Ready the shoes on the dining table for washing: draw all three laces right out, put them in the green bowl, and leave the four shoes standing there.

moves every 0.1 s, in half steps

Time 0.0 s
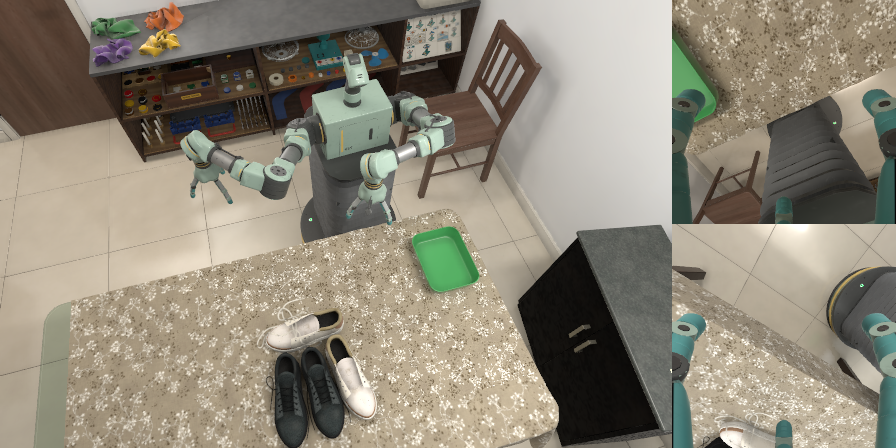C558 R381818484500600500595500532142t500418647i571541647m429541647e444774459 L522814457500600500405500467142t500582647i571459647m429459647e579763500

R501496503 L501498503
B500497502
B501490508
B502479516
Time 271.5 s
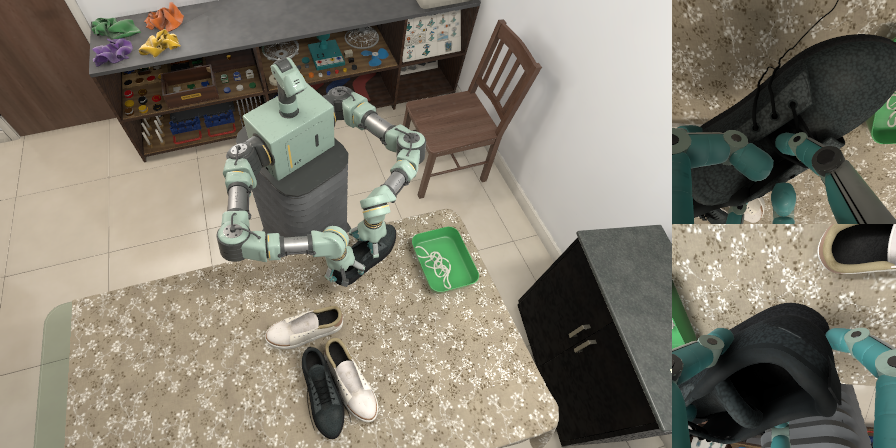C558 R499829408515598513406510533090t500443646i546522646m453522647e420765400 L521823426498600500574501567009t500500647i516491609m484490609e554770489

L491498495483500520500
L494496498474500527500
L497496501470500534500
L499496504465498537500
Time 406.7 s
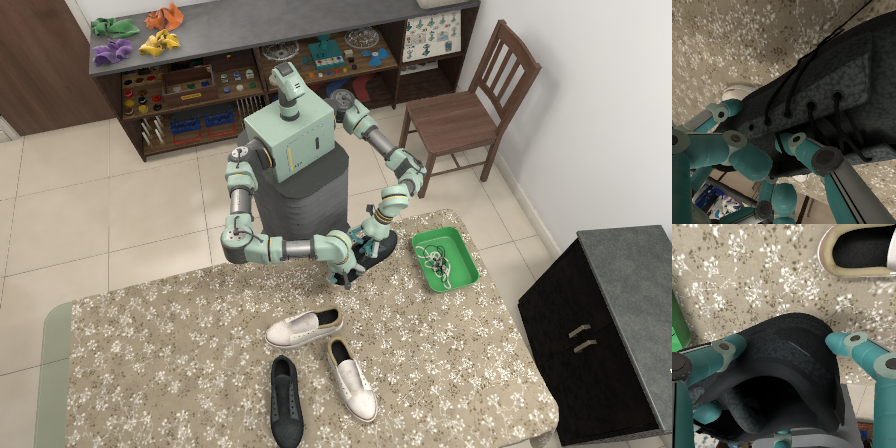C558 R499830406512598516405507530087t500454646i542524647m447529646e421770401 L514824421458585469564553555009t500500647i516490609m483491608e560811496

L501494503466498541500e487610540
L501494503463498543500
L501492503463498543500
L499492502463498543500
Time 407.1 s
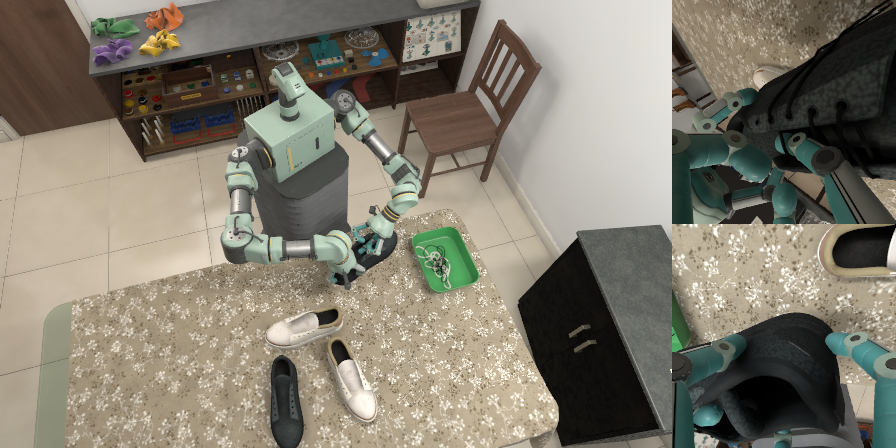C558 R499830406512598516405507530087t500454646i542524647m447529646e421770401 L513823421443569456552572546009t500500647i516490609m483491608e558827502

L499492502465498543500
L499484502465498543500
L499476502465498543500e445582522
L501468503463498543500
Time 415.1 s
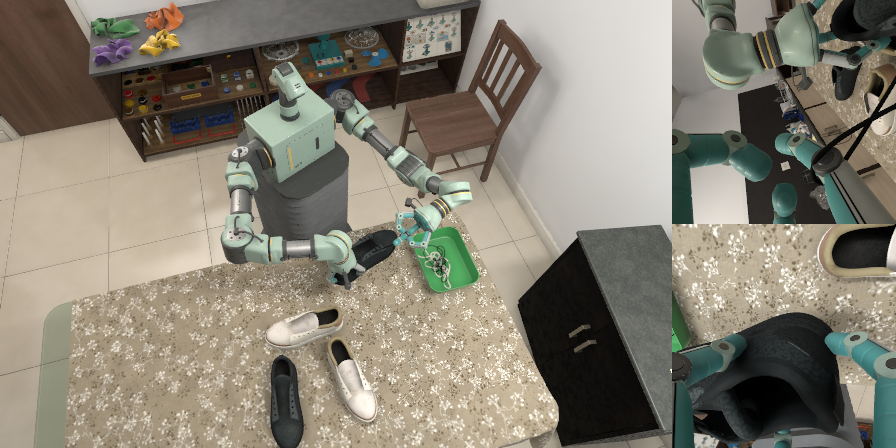C558 R499830406512598516405507530087t500454646i542524646m447529646e421770401 L540782407421526445503592538009t500500647i516490609m483491608e560804494

L571516548526514454500
L570516550526514454500
Rt499524494i475488494m538476491 L576520558525512456500
L581524568524512457500
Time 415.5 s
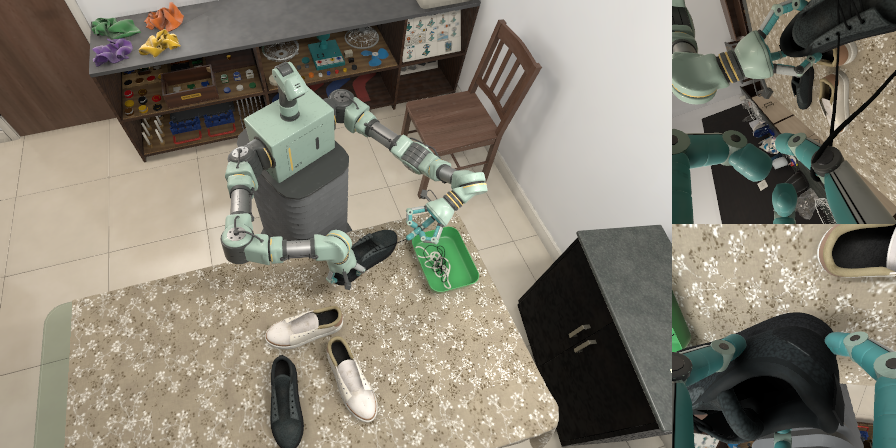C558 R499830406512598516405507530087t500454646i542524646m447529646e421770401 L549786413425548454524584548009t500500647i516490609m483491608e563788495

L589530583524510459500
L597532597524508459500
L600536606523508461500
L601536610521508461500
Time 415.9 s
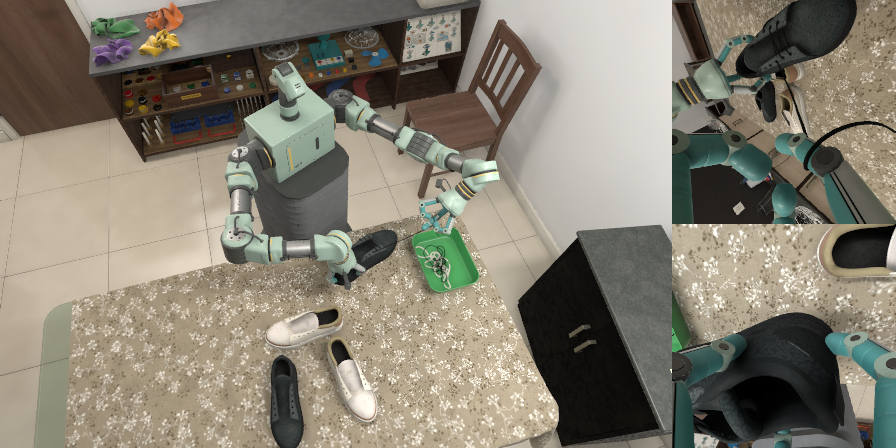C558 R499830406512598516405507530087t500454646i542524646m447529646e421770401 L565792427437569466545569556010t500500647i516490609m483491608e567781501

L598538612521508461500e542472560
L598538612521508461500e543466562
L598538612522508463500e537462567
L595538609522508463500e532466565
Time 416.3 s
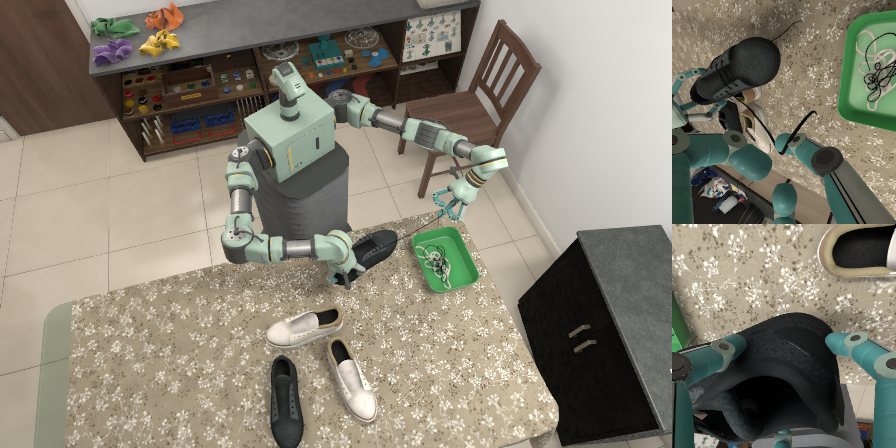C558 R499830406512598516405507530087t500454646i542524646m447529646e421770401 L581798443451584477560552561010t500500647i516490609m483491608e574777511

L576538598520506464500e532484563
L544536577517506468500e529494560
L486528537e521506545
L429518498504502487500
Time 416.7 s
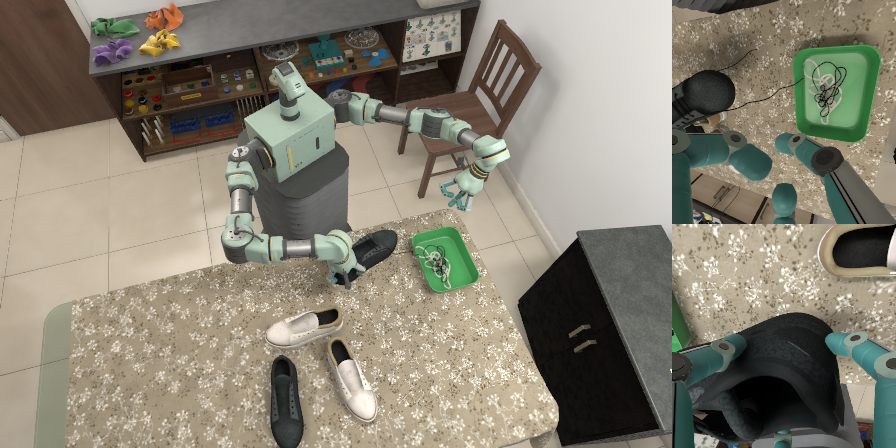C558 R499829406512598516405507530087t500454646i542524646m447529646e421770401 L590804456465593486569535563010t500500647i516490609m483491608e580775522

L385512467498502493500
L364508452495500496500
L356504445494500498500
L354504444494500500500
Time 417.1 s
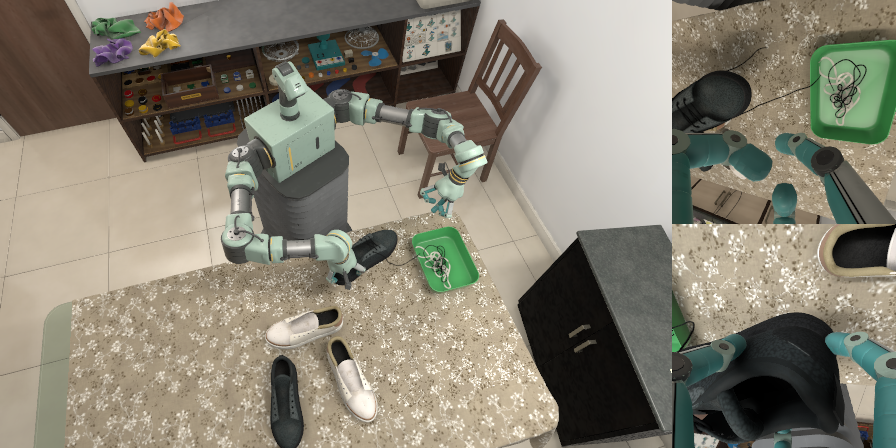C558 R499830406512598516405507530087t500454646i542524646m447529646e421770401 L576806451469594486571533562010t500500647i516490609m483491608e580778523

L354504444494500500500
L356506445494500500500e472518438
L357504443494500500500e465520432
L357506443494500500500
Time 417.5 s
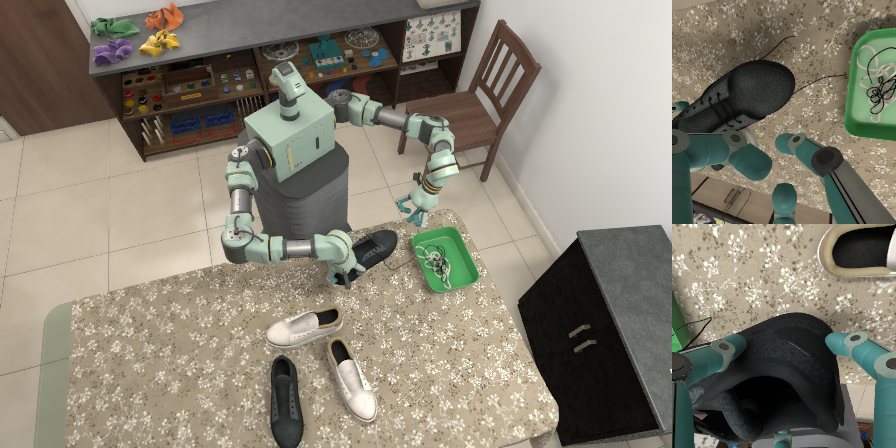C558 R499830406512598516405507530087t500454646i542524646m447529646e421770401 L552807440469594483571535562010t500500647i516490609m483491608e577780515

L358504444492500499500
L362504447
L382502456494500500500
L407502468
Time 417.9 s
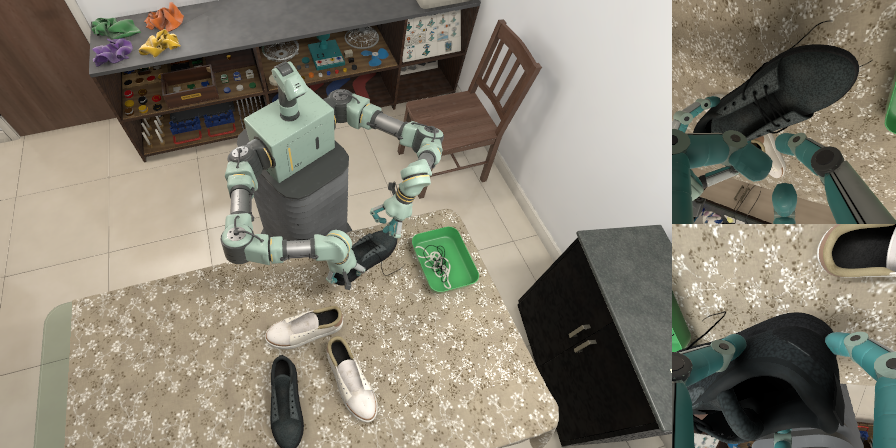C558 R499830406512598516405507530087t500454646i542524646m447529646e421770401 L534808432470593480571536561010t500500647i516490609m483491608e571781505

Rt499524494i475489494m537476492 L441500481
hold
hold
L497498503498500499500
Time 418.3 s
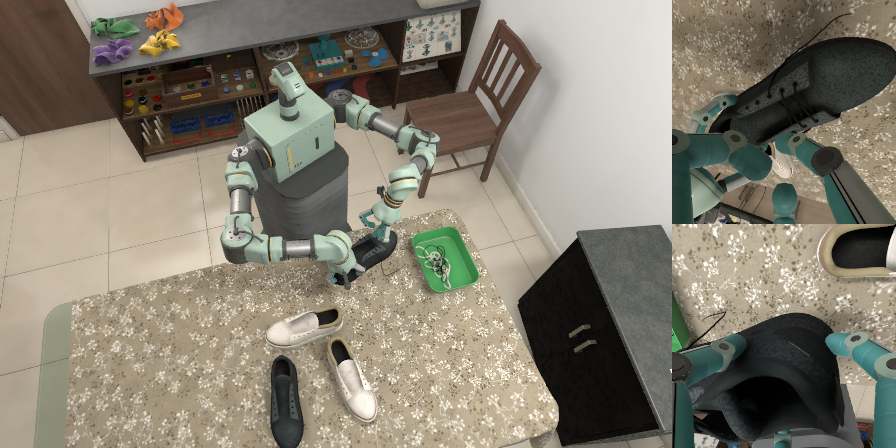C558 R499830406512598516405507530087t500454646i542525646m447529646e421770401 L524809429470593479571537560010t500500647i516490609m483491608e568781501

hold
hold
hold
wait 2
L496512505509500490500
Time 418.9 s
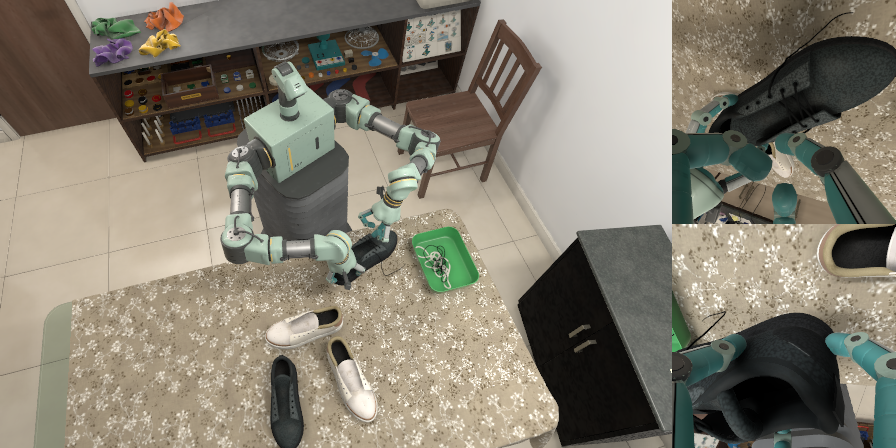C558 R499830406512598516405507530087t500454646i542525646m447529646e421770401 L524809429470593478571537560010t500500647i516490609m483491608e568781501

L492526506518500478500
L489538507527500469500
L489542507531500464500
L489544509531500462500
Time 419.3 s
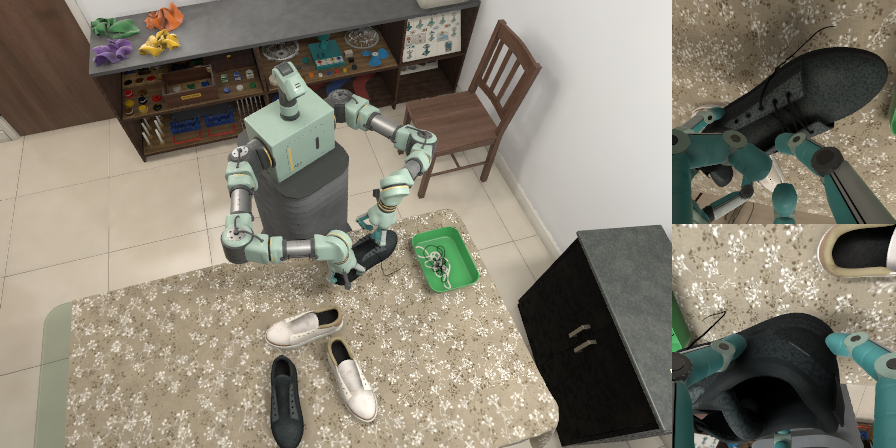C558 R499830406512598516405507530087t500454646i542525646m447529646e421770401 L524813429479597487574524563010t500500647i516490609m483491608e564776497

L489544509531500462500
L491538508522500471500
L494532506
L496524507
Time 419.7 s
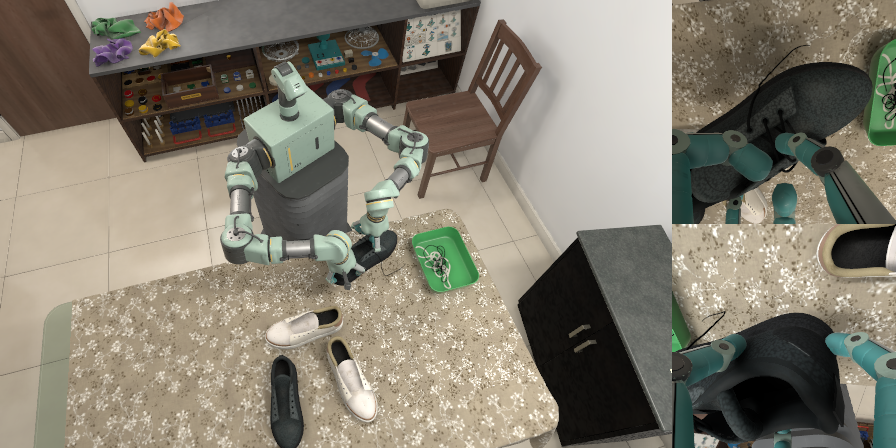C558 R499830406512598516405507530087t500454646i542525646m447529646e421770401 L522820430498600502576500564010t500500647i516490609m483491608e557772491

L494522504
L493514502497500503500
L489506496494500506500
L487500494491500510500e506532500
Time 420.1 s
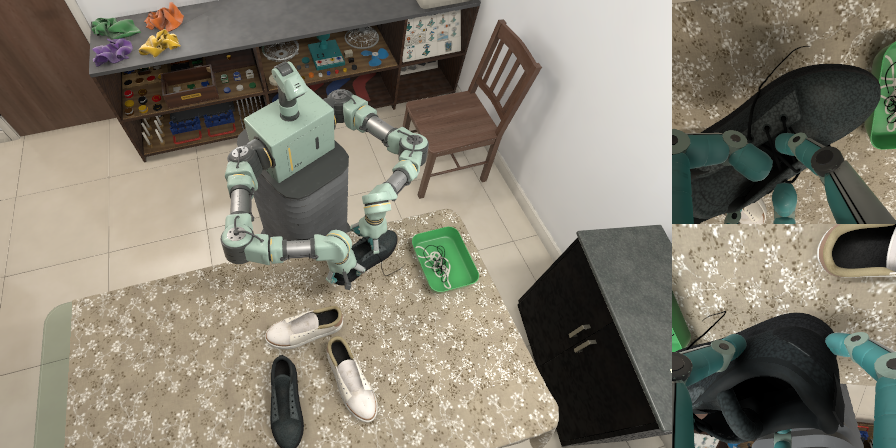C558 R499830406512598516405507530087t500454646i542525646m447529646e422770401 L521823430497600502576501565010t500500647i516490609m483491608e557774491

L485496493490500511500
L487496494490500511500
L487494494490500511500
L491492495
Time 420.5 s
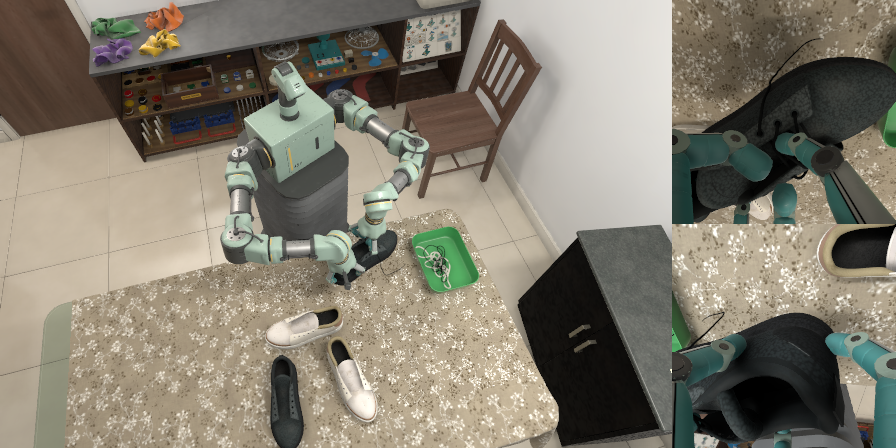C558 R499830406512598516405507530087t500454646i542525646m447529646e421770400 L519823429492600497576508564009t500500647i516490609m483491608e558778491

L492490498
L496486501
L497484501
hold
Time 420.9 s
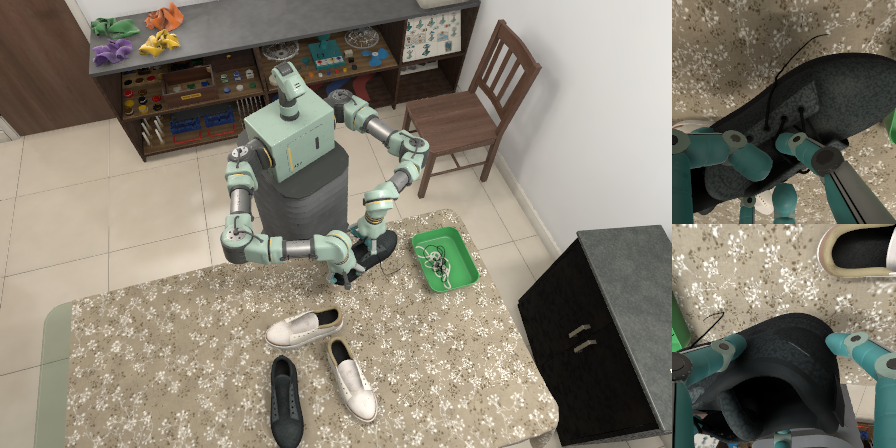C558 R499830406512598516405507530087t500454646i542525646m447529646e421770400 L518822428490599495576511564009t500500647i516490609m483491608e558778491

hold
hold
hold
hold
L499502504489498513500
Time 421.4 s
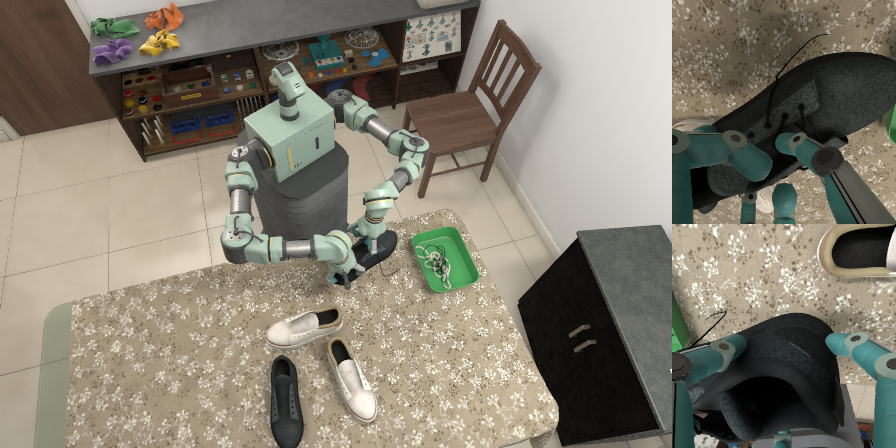C558 R499830406512598516405507530087t500454646i542525646m447529646e421770400 L518821428490599495576511564009t500500647i516490609m483491608e558778491

L499504504480498523500
L501506504473498531500
L503502503472498533500
L504500501472498533500
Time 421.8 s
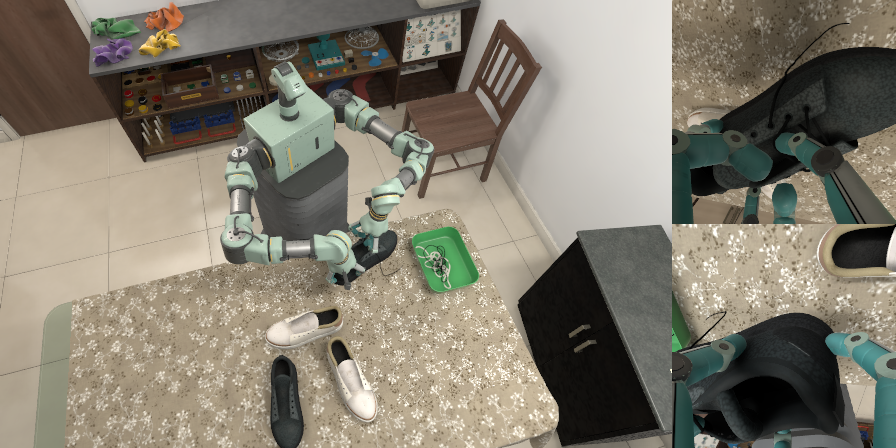C558 R499830406512598516405507530087t500454646i542525646m447529646e421770400 L518822427478596485573527563009t500500647i516490609m483491608e563786496

L502498501473498531500
L500500500473498531500
L500500500474498529500
L502500501476498530500
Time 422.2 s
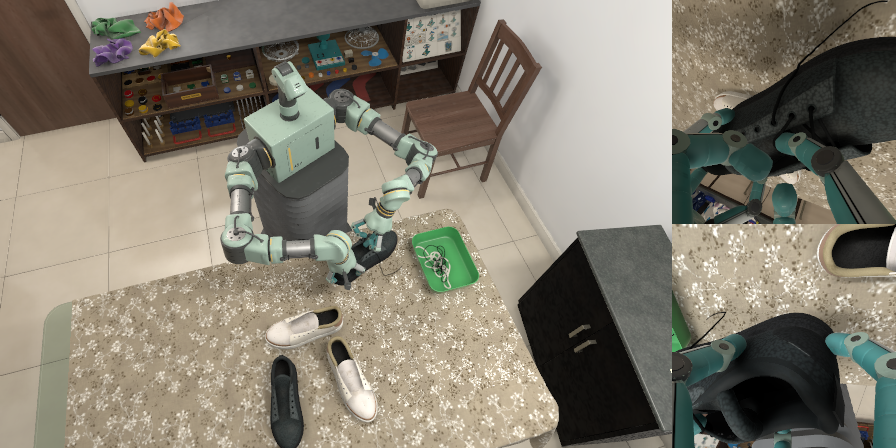C558 R499830406512598516405507530087t500454646i542525646m447529646e421770400 L518822427463588472567547558009t500500647i516490609m483491608e568796502

L502500501473500531500
L502500501472500535500e507596538
L500500500467500538500
L500500500466498541500
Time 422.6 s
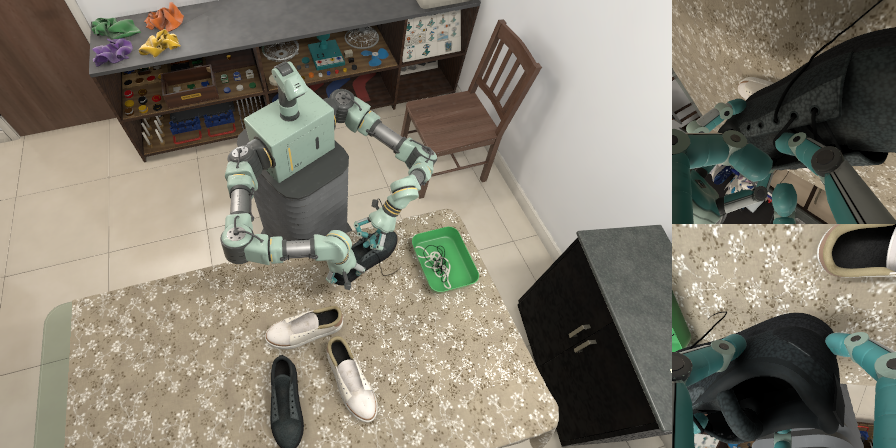C558 R499830406512598516405507530087t500454646i542525646m447529646e421770401 L517822426449576460557565550009t500500647i516490609m483491608e570809508

L500498500463498543500t500500499
L501498498463498543500
L501498498463498543500
L500490500463498543500
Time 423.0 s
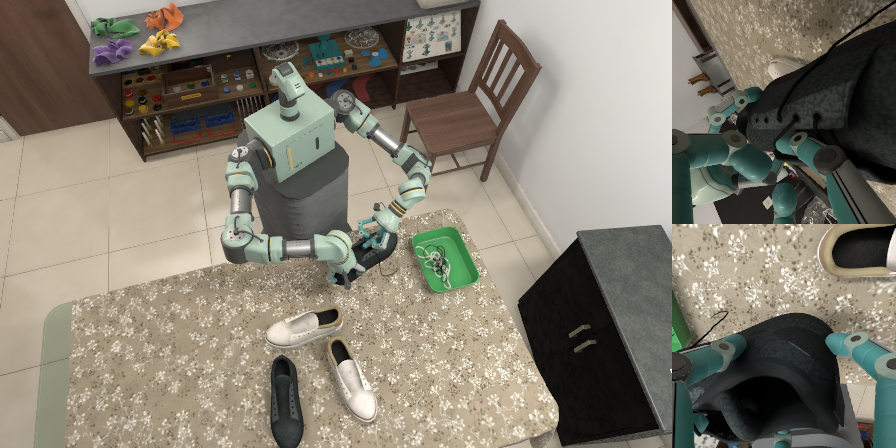C558 R499830406512598516405507530087t500454646i542525646m447529646e421770401 L517822425435555448540584537010t500500646i516490609m483491608e568825515

L499480502465498543500t500499500
L499470504463496543500
L499466504464498541500
Rt499524494m536476492 L496466505468498534500
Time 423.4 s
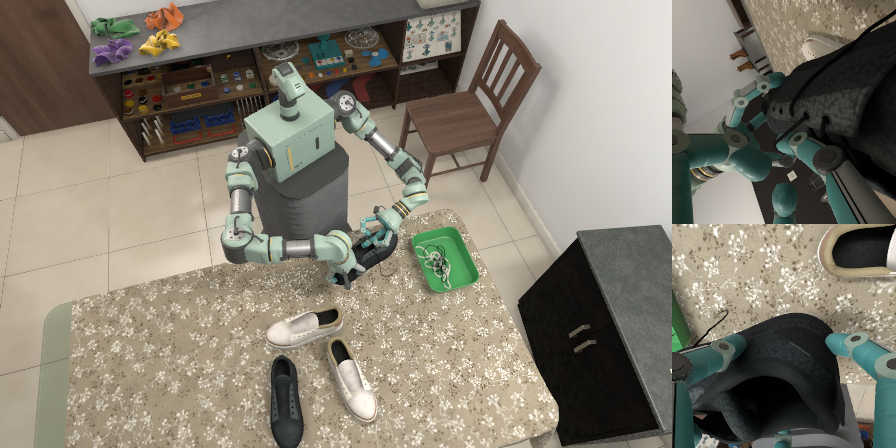C558 R499829406512598516405507530087t500454646i542525646m447529646e421770401 L517818425426529439520596521010t500501647i516490609m483491608e563839520

L492468504472500522500
L491470503475500513500e463536497
Rt499524494i475488494m535477493 L488470505477500507500t500498499
Rt499524494m536476492 L486472504477500505500
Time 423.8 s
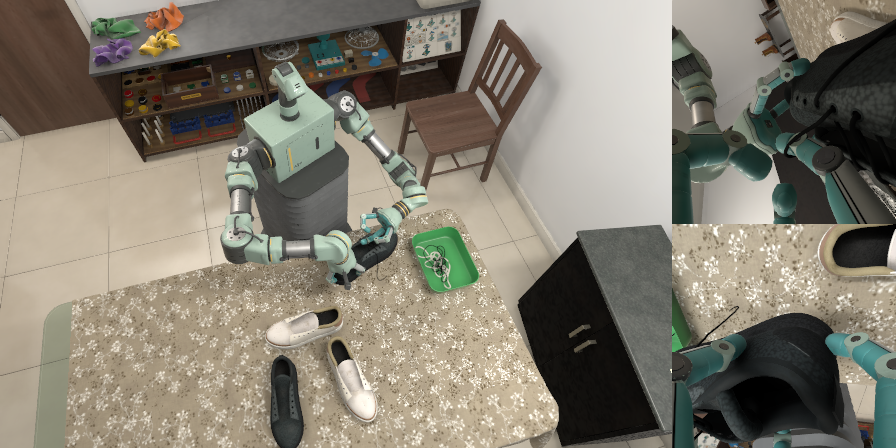C558 R499830406512598516405507530087t500454646i542525646m447529646e421770400 L515813425424512436510599507009t500500646i516490609m483491608e558845521

L487474506478500503500
L486474504478500503500
L488472505478500503500t500500501
L488472505480500504500
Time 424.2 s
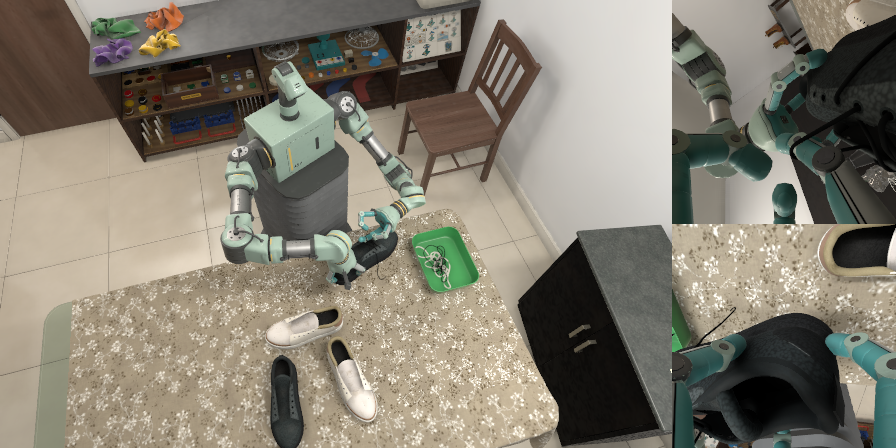C558 R499829406512598516405507530087t500454646i542525646m447529646e421770400 L514809425424504435509600495009t500500647i516490609m483491608e554849520

Rt499524494m535477493 L488474505480500504500
L490478505484500503500t500499499
hold
Rt499524494m536477492
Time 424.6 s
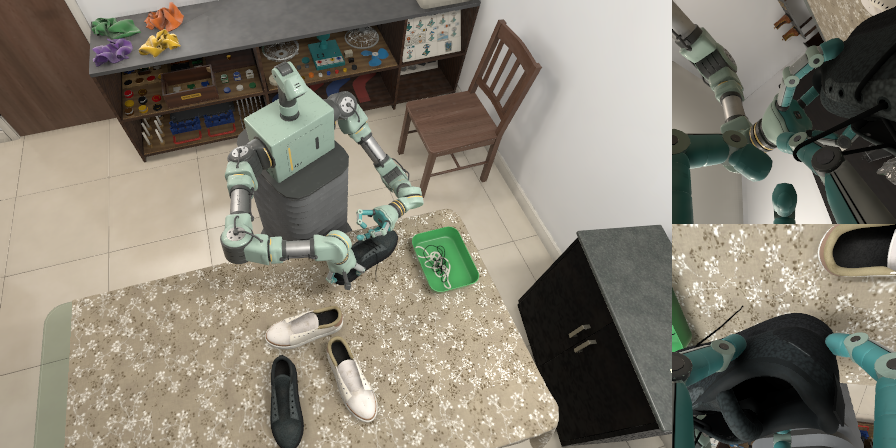C558 R499829406512598516405507530087t500454646i542525646m446529646e421770400 L512806425424497435507599487010t500501647i516490609m483491608e551851519

Lt500498499
L499496502
Lt500498499
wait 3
Lt500499499
hold
hold
L496492507
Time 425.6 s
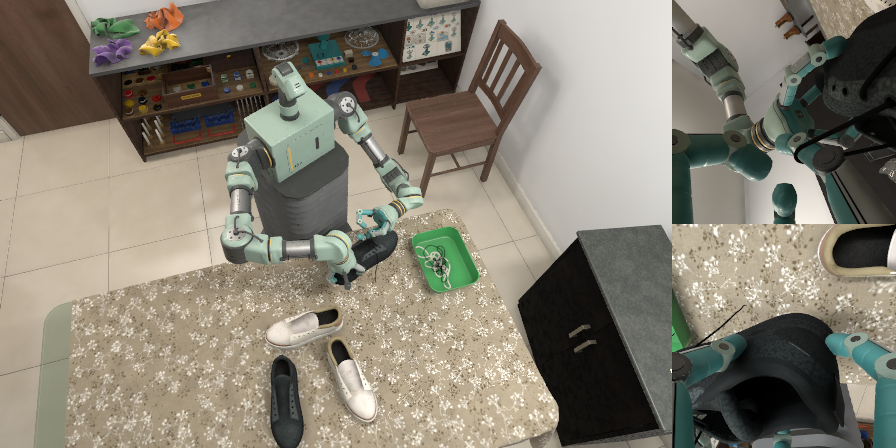C558 R499829406512598516405507530087t500454646i542525646m447529646e421770400 L512806425424496435507599486010t500500646i516490609m483491608e550851519

L495488509
L494484513
L494482513499500497500t500499500
L493482515
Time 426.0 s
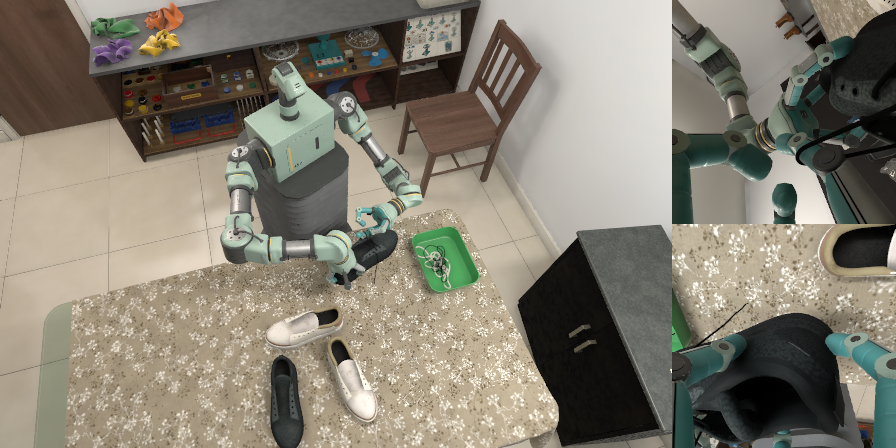C558 R499829406512598516405507530087t500454646i542525646m447529646e421770400 L511804426424496435507599486009t500500646i516490609m483491608e551851519

L491482514
Rt499524494i475487495m536477493 L491482514t500499500
L491482514499500497500
L493482515
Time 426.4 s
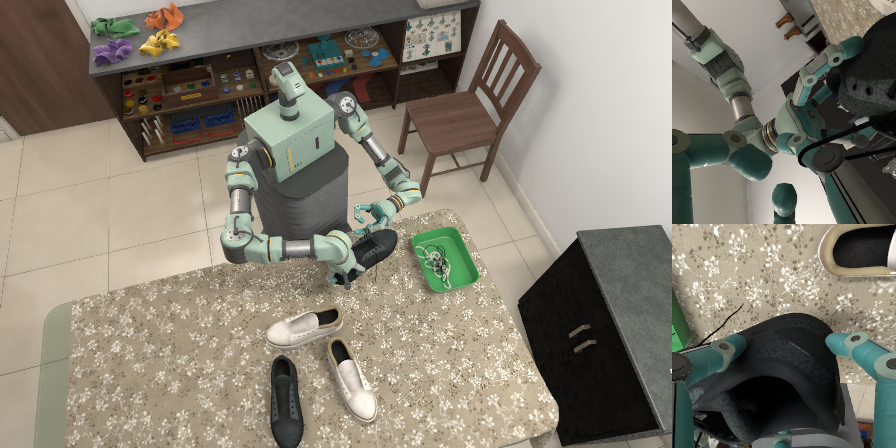C558 R499829406512598516405507530087t500454646i542525646m447529646e421770400 L510802428424497435508599485010t500500647i516490609m483491608e552850520

L493482515
L493482515
L493482515501500498500
L491480514
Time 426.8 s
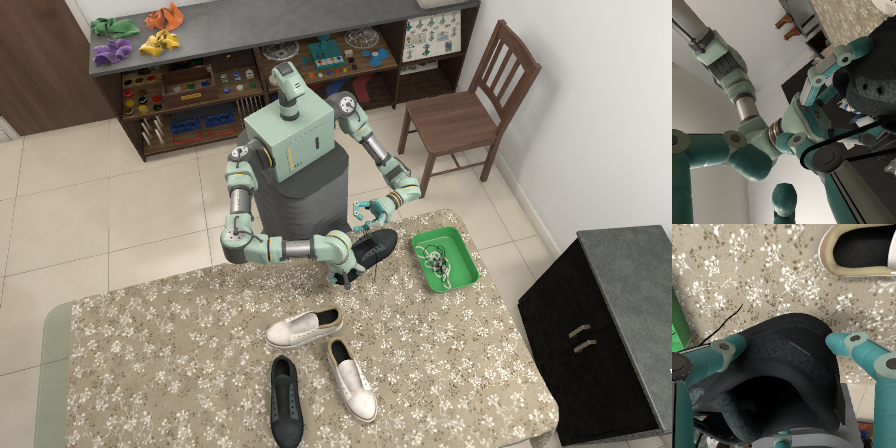C558 R499829406512598517405507529087t500454646i542524647m447529646e421770400 L510800430424497435509598485010t500500647i516490609m483491608e553849520

L492480512499500497500
L491480514499500497500
L491480514t500498499
L493482515
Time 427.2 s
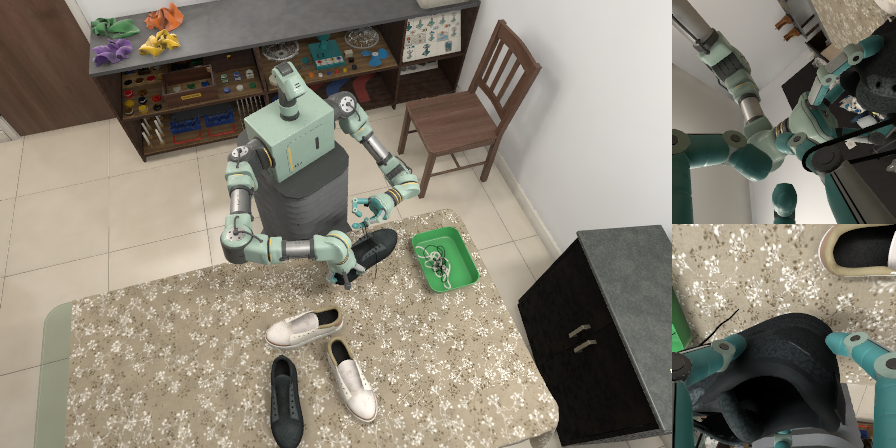C558 R499829406512598517405507529087t500454646i542524647m447529646e421770400 L508798431424498435510598485009t500500647i516490609m483491608e555848520

L493482515499500497500
L493482515
L493482515
L493482515
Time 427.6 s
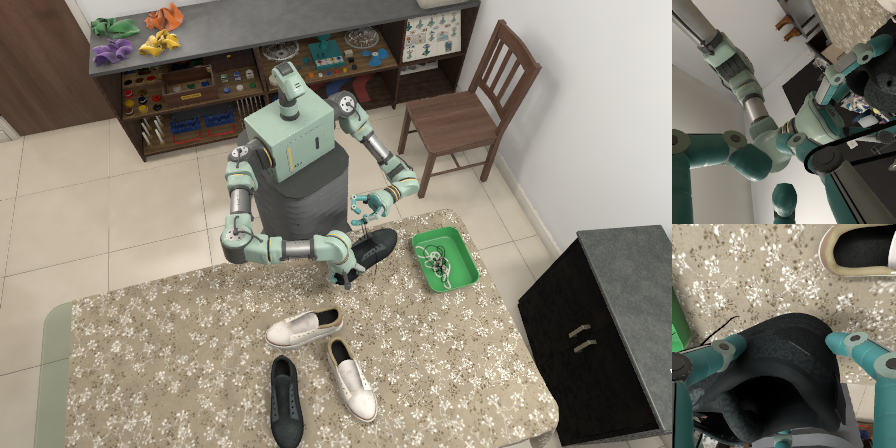C558 R499829406512598517405507529087t500454646i542524647m447530646e421770400 L508796433424498435511598484009t500500647i516490609m483491608e556847520

L493480515501498498500t500498499
L491480514
L491480514499500497500
L491480514499500497500e504492493
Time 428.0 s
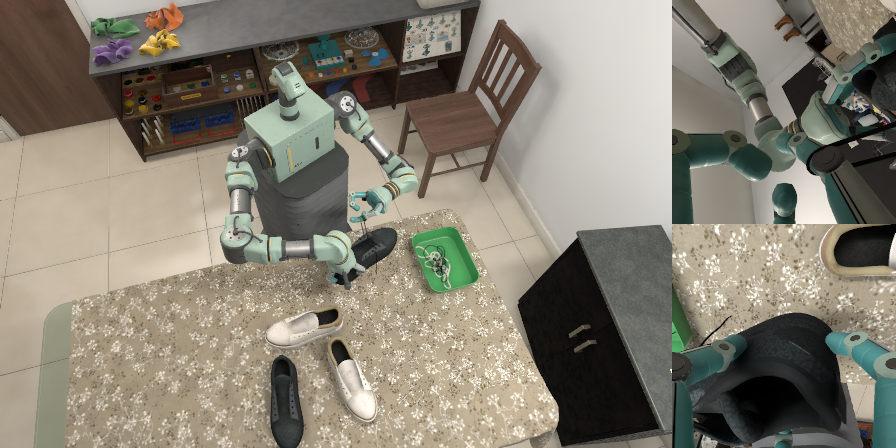C558 R499829406513598517405507529087t500454646i543524647m447530646e421770400 L507794434424498435512598484010t500500647i516490609m483491608e557846520

L493480515e504492493
Rt499524495i474489494m535475493 L493480515e504492493
L493482515501500498500t500498498
Rt499524494m534475493 L491482514
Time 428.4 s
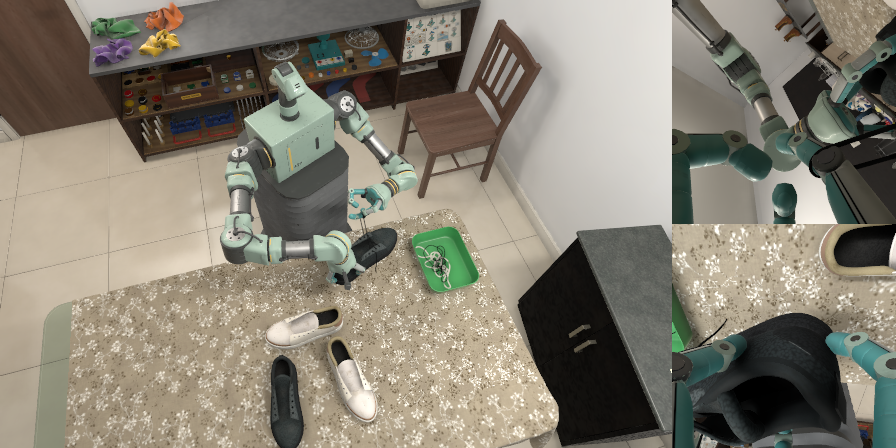C558 R499829406513598517405507529087t500455646i543525647m447530646e421770400 L506791436424499435512598484009t500500646i516490609m483491608e557845520

L491482514499500496500
L491482514t500498499
L493480515
Rt499524494m533476494 L493482515t500497500
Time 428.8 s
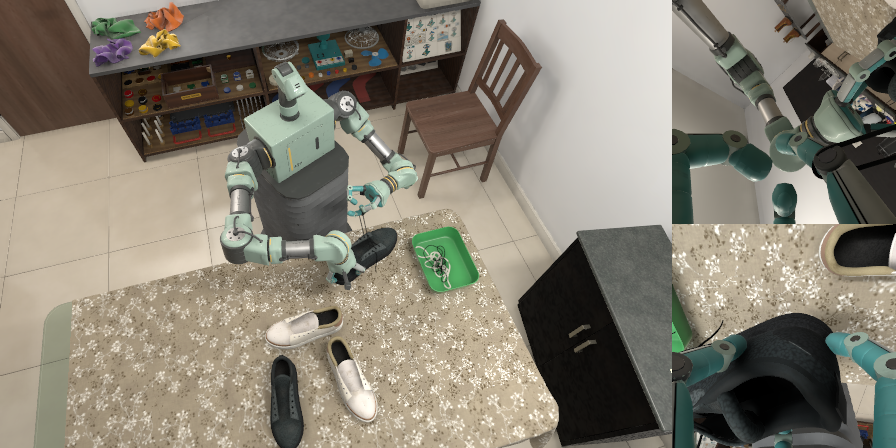C558 R499829406513598517405507529087t500455646i542525647m447530646e421770400 L505789438424499435514598483010t500500646i516490609m483491608e559844520

L493480515501498498500
L493480515
L493480515
L493480515499500497500
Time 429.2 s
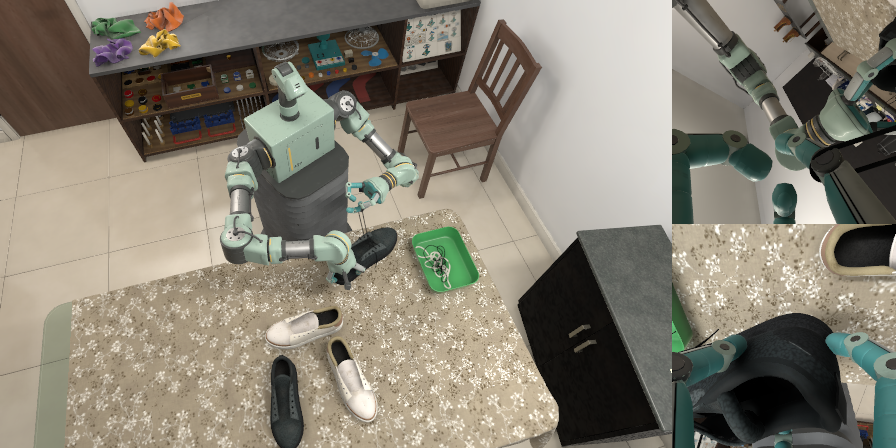C558 R499829406513598517405507529087t500455646i542525647m447530646e421770400 L504787439424500435514598483010t500500647i516490609m483491608e560842520

Rt499523494m534475493 L491482514
L491482514499500497500t500498499
L491482514
Rt499523495m533476494 L493480515
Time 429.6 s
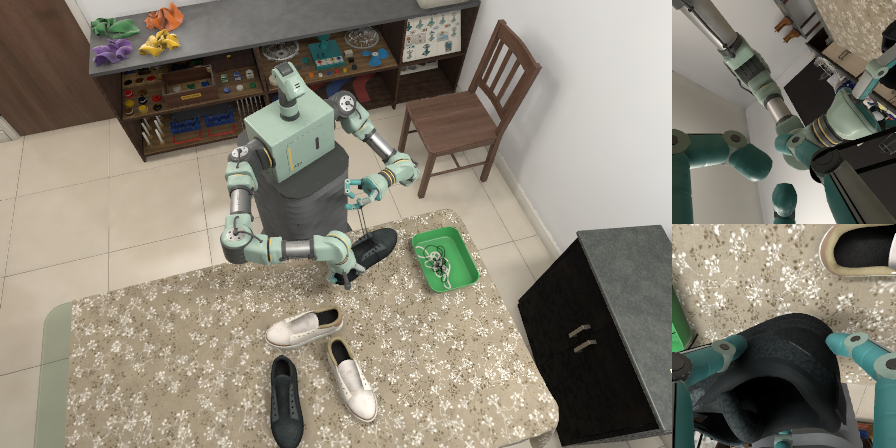C558 R499829406512598517405507529087t500455646i542525647m447530646e421770400 L503785441424500435515597482010t500499647i516490609m483491608e561840519

L493480515501500498500t500499499
Rt499523494m534475493 L493480515
L493482515501498496500
L491482514t500499500
